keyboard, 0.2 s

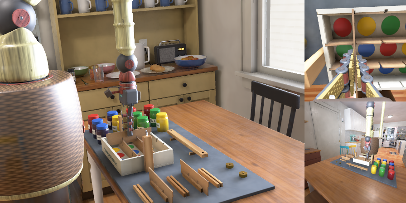R -127 507 1418, -5 100 -2, 38 0 -92, 2. Camera 608, -2 26 96, 100 7 0

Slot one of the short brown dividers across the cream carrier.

> d2 f3 w1 x2
